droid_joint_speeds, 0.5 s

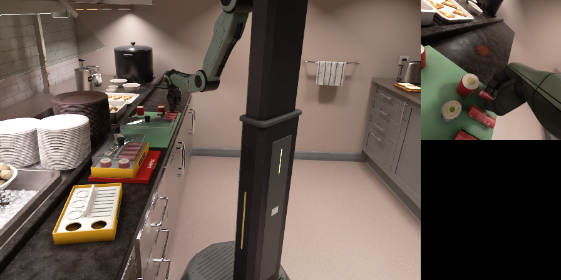R joints 10 24 65 -24 -60 43, 713 -165 921, 0 0 -100, 70 -72 0, 17, tips 19 38 149, 31 74 150, 8 74 149, -13 50 73. Torso joints 834. Base. Camera -826 1032 1510, 66 -65 -37, -70 -72 2

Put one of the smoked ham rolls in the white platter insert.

[0.00, -0.27, 0.67, 0.22, -0.29, -0.45, 0.99, 0.000, 0.000, 0.000, 0.000, 0.000, 0.000, 0.000, 0.000, 0.000, 0.000, 0.000, 0.000, 0.000, 0.000, 0.000, 0.000]
